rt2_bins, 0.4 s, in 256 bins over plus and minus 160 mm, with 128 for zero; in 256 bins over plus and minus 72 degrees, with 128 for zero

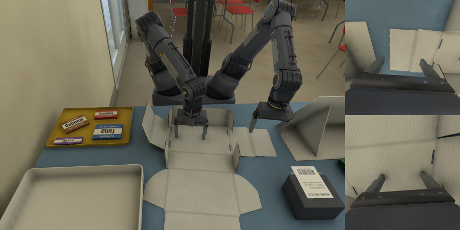R 489 -4 15, 0 0 -100, 3 -100 0, 101. L 477 286 65, 0 -5 -100, 4 -100 5, 99. Base. Camera 1157 -13 665, -77 -8 -63, -11 99 1

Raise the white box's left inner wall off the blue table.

0 128 128 128 128 128 128 22 128 127 101 128 128 128 24 128 128 128
